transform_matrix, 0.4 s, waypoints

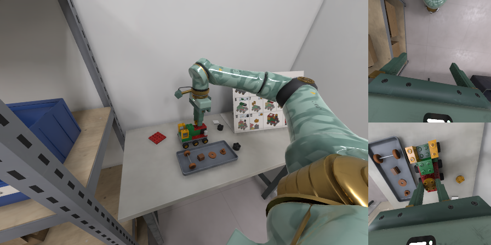R 499 -408 110, -1 0 -100, 92 -39 0, 30. L 225 463 152, 0 -1 -100, -86 50 0, 110. Base. Head -42 36. Camera 205 -59 430, 60 -54 -59, -67 -74 0
right matrix: 0.389 0.921 -0.006 0.499 0.921 -0.389 -0.005 -0.408 -0.007 -0.004 -1.000 0.110; gripper: 0.030
left matrix: -0.503 -0.864 -0.005 0.225 -0.864 0.503 -0.008 0.463 0.009 0.000 -1.000 0.152; gripper: 0.110
base: 0.000 0.000 0.000
head: -0.733 0.627

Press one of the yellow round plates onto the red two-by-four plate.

right matrix: 0.393 0.920 -0.004 0.502 0.920 -0.393 -0.004 -0.406 -0.006 -0.002 -1.000 0.109; gripper: 0.000
head: -0.733 0.626
